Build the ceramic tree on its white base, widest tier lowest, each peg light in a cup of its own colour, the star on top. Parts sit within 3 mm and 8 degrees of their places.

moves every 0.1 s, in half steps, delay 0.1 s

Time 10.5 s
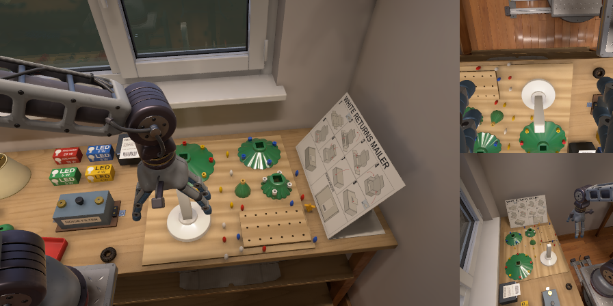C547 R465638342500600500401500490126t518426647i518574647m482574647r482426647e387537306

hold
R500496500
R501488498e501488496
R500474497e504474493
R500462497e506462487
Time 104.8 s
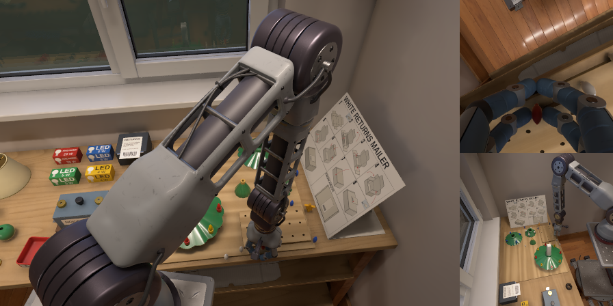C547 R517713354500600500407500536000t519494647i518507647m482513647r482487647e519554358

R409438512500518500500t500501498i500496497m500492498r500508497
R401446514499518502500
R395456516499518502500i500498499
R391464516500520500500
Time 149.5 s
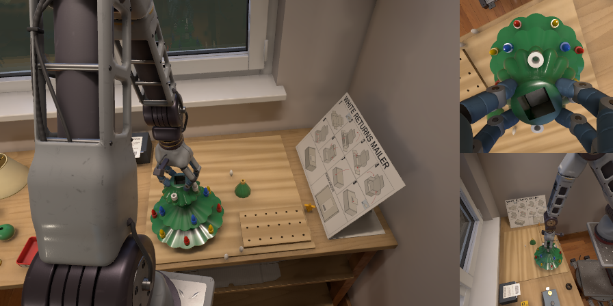C547 R460673384500600499404501528038t519473646i518528646m482527646r482473646e458520357

R500544500t499517495i501475492m501475492r501524492
R500524500t500506498i500491498m500491498r500509498
R500510500t500499500i500500501m500500501r500500501
Ri500501500m500501500r500499500
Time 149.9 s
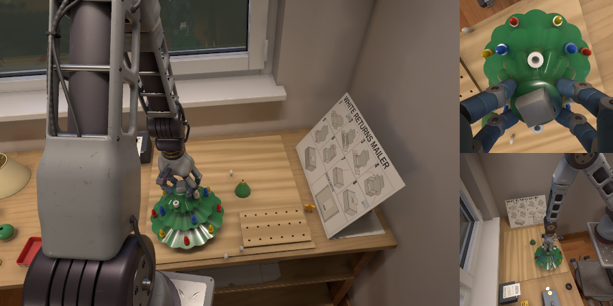C547 R460679384500600500404500528041t519472646i518528646m482528646r482472646e459524362

hold
Rt500499500i500500499m500501500
Rt500497500i500502500m500502500r500498500
Rt500494500i500506500m500506500r500494500
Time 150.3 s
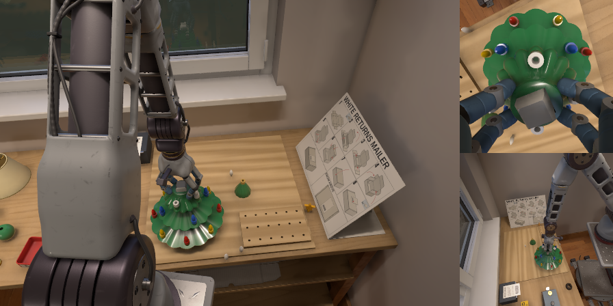C547 R460679384500600500404501528046t519469646i518531646m482530647r482470646e459524362

Ri500506500m500506500r500493500
R499488497i500504500m500504500r500495500
R499464497500498500500i500501500r500498500
R505444482502494501500
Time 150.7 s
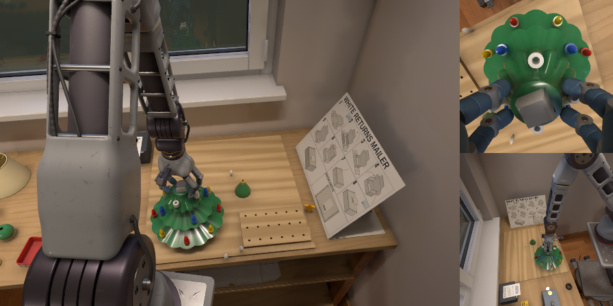C547 R460676384500600500404501527054t519465646i518535646m482535647r482465646e458522359

R520436456502490501500
R538458434500490500500t499503500i500497500m500497500r500503500
R556498425498492499500t499506500i500494500m500493500r500507500
R562540431497494501500t500509500i500491500m500490500r500510500
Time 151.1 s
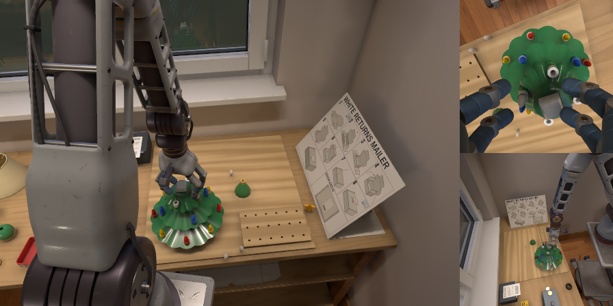C547 R467668372500600500402500521050t518468646i518533646m482533647r482467646e463514349

R563566442t500511500i500489500m500488500r500511500
R557582455500500500500t500510500i500489500m500490500r500511500
R552590459500502500500t500505499i500493498m500492498r500508498
R546592458500504500500t500499500i500501500m500499500r500500501
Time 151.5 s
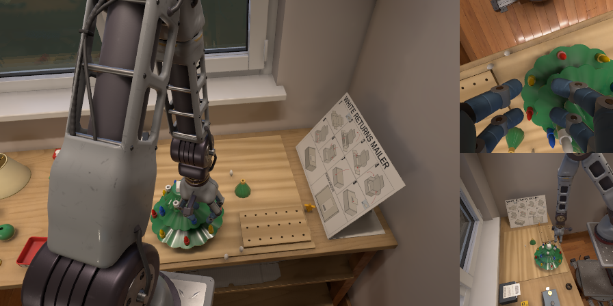C547 R479684361499600500402499520026t518479646i518521646m482520646r482480646e479527360

R545592456501506498500t500501501i500499501m500499501r500501501
R541590451501506498500t500502500i500498500m500497500r500503500
R537588449t500512496i500483495m500483494r500517494
R529576456500504500500t500501500i500499500m500499500r500501500
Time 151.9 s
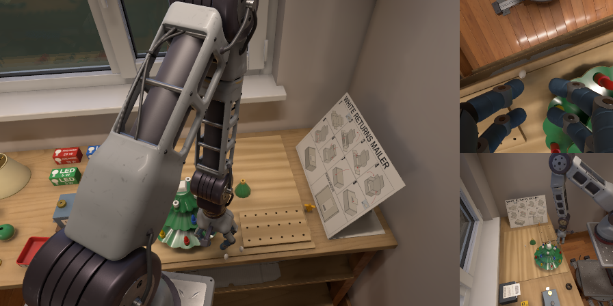C547 R487703352500600500403500524019t518483645i518517645m482515645r482485645e498548369

R520558470t500501500i500498500m500498500r500502500
R511534483t500495502i500506503m500508503r500492503
R504514493
Rt500498501
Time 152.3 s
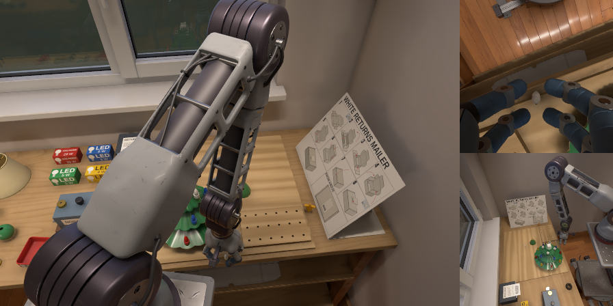C547 R490712347499600500403499525020t518481646i518518646m482517646r482483646e506558371

R499500502
hold
Rm500501500
R500502500
R502518501
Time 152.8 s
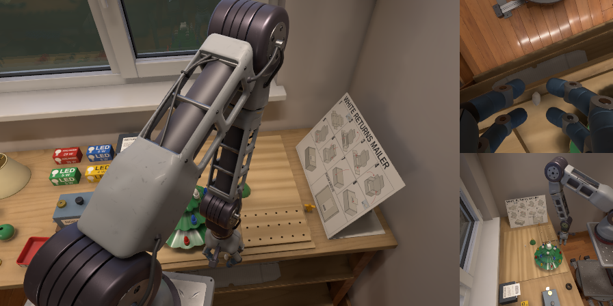C547 R490712347500600500403500525022t518481647i518519647m482519647r482481647e506558371

R501538503t500502500i500498500m500498500r500502500
R501546503t500505500i500495500m500495500r500505500
R500542500t500505500i500495500r500505500
R500526500t500505500i500495500m500495500r500505500
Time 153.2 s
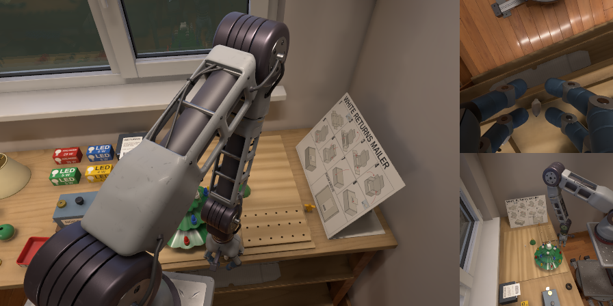C547 R490720348500600500403500525014t518485647i518515647m482515647r482485647e508568374

R500510500t500505500i500495500m500495500r500505500
Rt500505500i500495500m500495500r500505500
R500494500t500505500i500495500m500499500r500501500
R498472504500502500500t500505500i500494500
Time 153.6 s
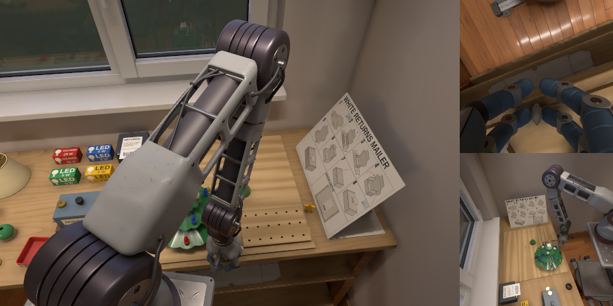C547 R490721348500600500403500525003t518491647i518510647m482513647r482487648e508569374

R494444508t500505500i500494500m500500499
R484418523500504500500t500503498i500495497m500491497r500509497
R475406536500504500500t500507495i500488493m500483493r500517493
R466400545500504500500t500501498i500497497m500493498r500508497
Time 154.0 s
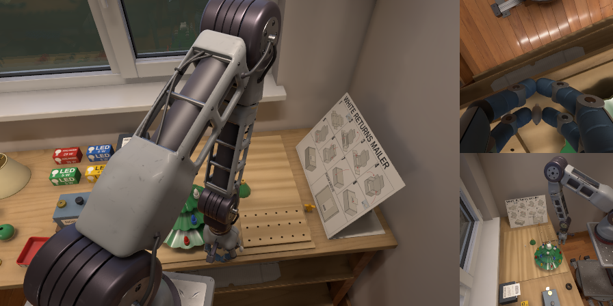C547 R486703353500600500404500528000t518494646i518506646m482512647r482488647e498551371

R460400547
R453402548i500498499
R448406545500498500500
R439412541
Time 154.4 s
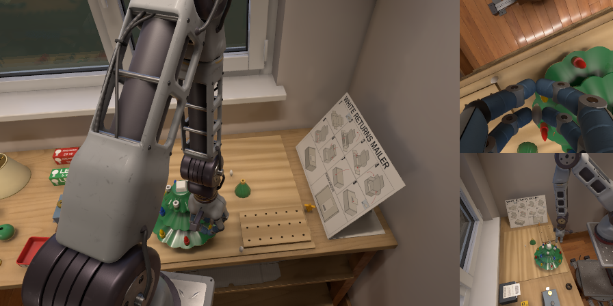C547 R478685362500600500404500528000t518493646i518506646m482512647r482488647e478528361

R430420536500496500500
R416438529498494499500
R410460521
R427492515
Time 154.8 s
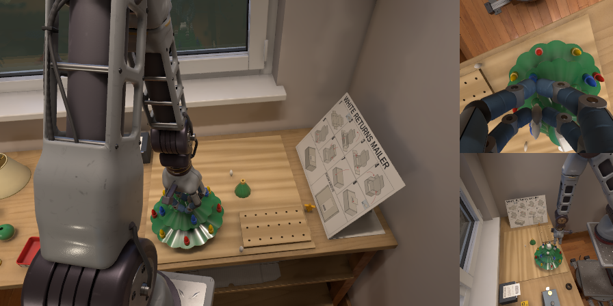C547 R461672368501600500403501525000t518493646i518506646m482512647r482488647e460516352

R455514509
R479518505
hold
R500502500502502501500
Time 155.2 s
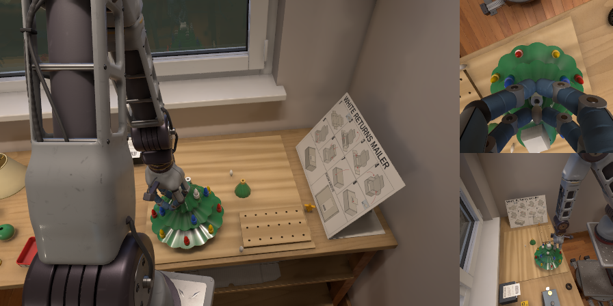C547 R455674369501600500403501525000t518493646i518506646m482512647r482488647e455518354

hold
hold
R501502498
R501506498
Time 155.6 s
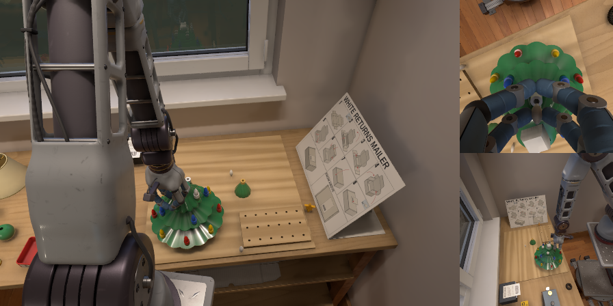C547 R455674369500600500403500526000t518493646i518506646m482512647r482488647e455518354

R501512498
R500518500
R500518500t500499500i500500499m500496498r500504498
R500516500t500495501i500505501m500500499r500500499
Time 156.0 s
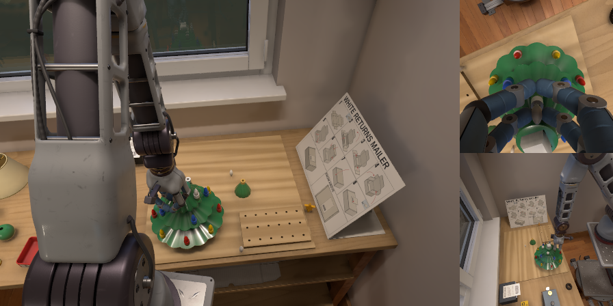C547 R455677369500600500403500526000t518492646i518507645m482513647r482488647e456520358

Rt500492501i500509501m500503500r500497500
Rm500503500r500497500
R500500500r500497500
hold
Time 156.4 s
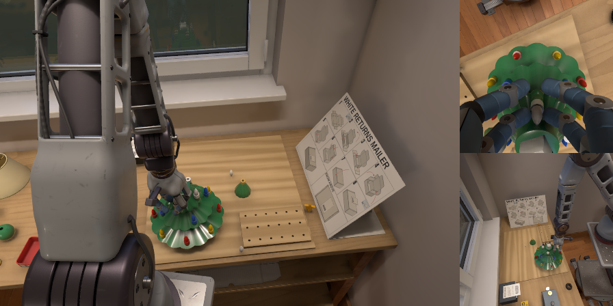C547 R455678369500600500403500526014t518485647i518515647m482515647r482485647e456521359

Rr500499500
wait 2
R500496500t500498500i500501500m500501500r500499500
R504474500500504500500t500496500i500504500m500503500r500497500
R512454499500510500500
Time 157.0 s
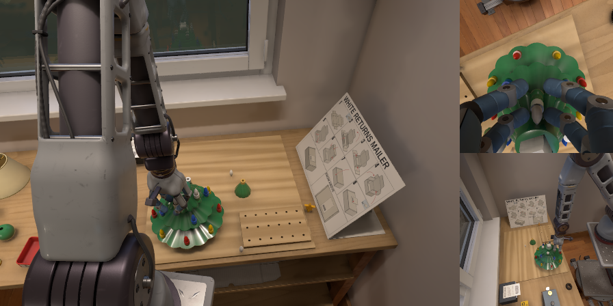C547 R456676369500600500404500527018t518483647i518516647m482517647r482483647e456520357

R539458493500520500500
R568480490500528500500i500501500
R574506486500530500500
R560524484498524499500
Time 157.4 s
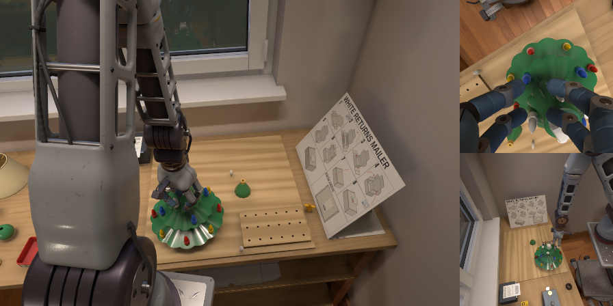C547 R467671367500600500410500543022t518481647i518519647m482519647r482481647e465515351

R549534483500520500500
R549540483500522500500
R557558477500528500500
R566576471500536500500
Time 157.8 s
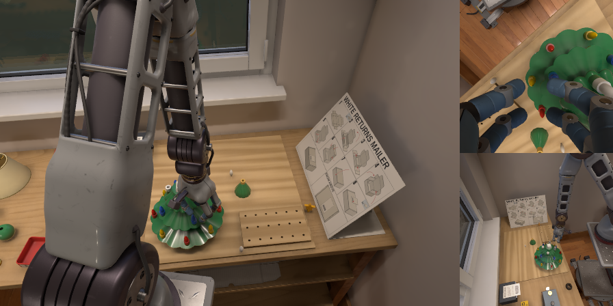C547 R479683362500600500420500560022t518481647i518519647m482519647r482481647e477523357

R570586468501540498500
R567588469501540498500
R566588473498538499500
R562582476498536499500
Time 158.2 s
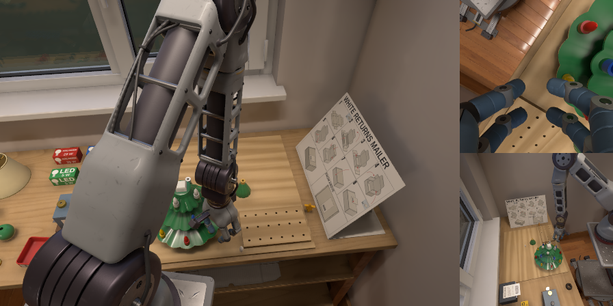C547 R494701356500600499441500580022t518481647i518519647m482519647r482481647e497542365

R548564486501526498500
R529542492501516498500
R513520497
hold
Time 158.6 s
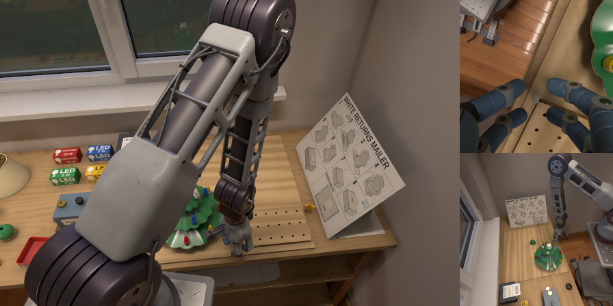C547 R499709355500600500449500586022t518481647i518519647m482519647r482481647e507552366

R500500500
hold
R500504500
R500522500
R500540500t500502500i500498500m500497500r500503500
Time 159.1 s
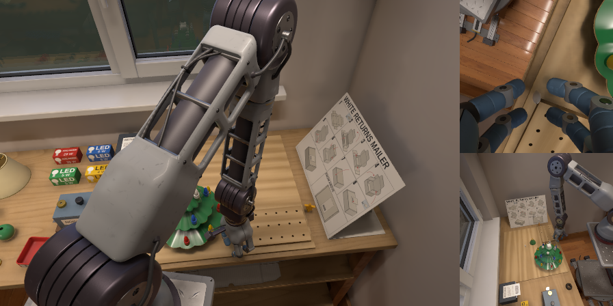C547 R499710355501600500449501586022t518481647i518519647m482519647r482481647e508554367

R500548500t500505500i500495500m500494500r500506500
R500542500t500505500i500495500
R500526500t500505500i500495500m500494500r500506500
Rt500505500i500495500m500494500r500506500
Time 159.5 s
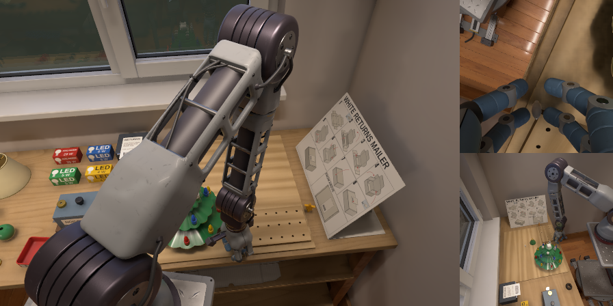C547 R499719355500600500449501586012t518486647i518514647m482513647r482487647e510563370

Rt500505500i500495500m500499500r500501500
R500496500t500505500i500495500
R497480501500504500500t500505500i500495500
R489460503500506500500t500505500i500495500m500499499r500501499
